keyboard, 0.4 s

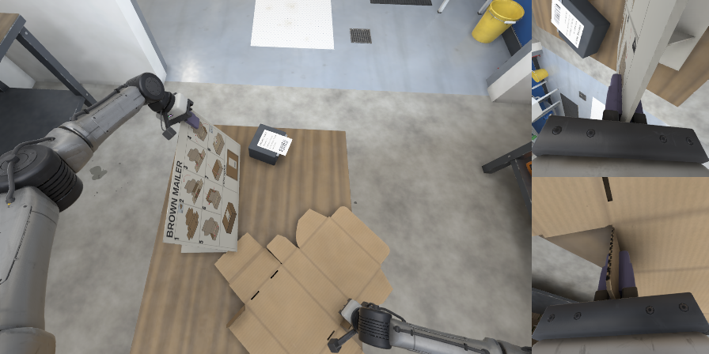R 259 839 -113, 0 100 0, -71 0 71, 3. L -230 647 452, 50 86 1, -86 50 -1, 3. Base. Head 3 68. Camera 1669, 0 93 38, 100 0 0

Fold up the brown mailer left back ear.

R> d4 r2 s3 k1 l1 x3 L> x3
